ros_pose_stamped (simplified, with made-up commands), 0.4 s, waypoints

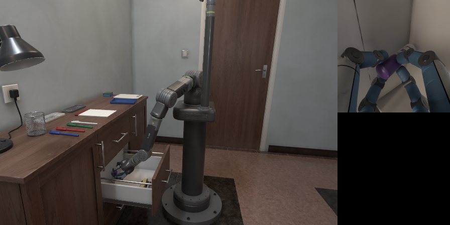R 473 354 428, 77 0 -64, -45 71 -54, 23, tips 0 -23 145, 17 0 145, 1 16 145, -20 2 145. Camera -62 1479 1164, 17 -95 -26, -98 -18 2
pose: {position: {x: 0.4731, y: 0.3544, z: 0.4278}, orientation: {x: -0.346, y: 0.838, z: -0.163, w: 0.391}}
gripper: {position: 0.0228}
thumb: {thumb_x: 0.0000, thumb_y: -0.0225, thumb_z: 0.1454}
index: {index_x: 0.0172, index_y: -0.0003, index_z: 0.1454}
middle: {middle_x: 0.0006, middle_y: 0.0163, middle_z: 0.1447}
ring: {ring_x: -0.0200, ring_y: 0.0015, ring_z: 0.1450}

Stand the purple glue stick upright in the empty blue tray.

pose: {position: {x: 0.3929, y: 0.3541, z: 0.4841}, orientation: {x: -0.345, y: 0.838, z: -0.161, w: 0.389}}
gripper: {position: 0.0082}
thumb: {thumb_x: 0.0000, thumb_y: -0.0125, thumb_z: 0.1410}
index: {index_x: 0.0009, index_y: 0.0022, index_z: 0.1367}
middle: {middle_x: -0.0003, middle_y: 0.0034, middle_z: 0.1387}
ring: {ring_x: -0.0037, ring_y: -0.0025, ring_z: 0.1376}
